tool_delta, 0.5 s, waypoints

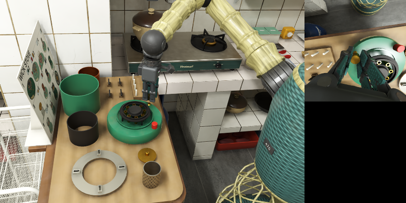R 33 691 891, 1 100 0, -27 0 -96, 21. Camera 800, 4 63 78, 100 -6 0

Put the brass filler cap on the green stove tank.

R500500512500500501479
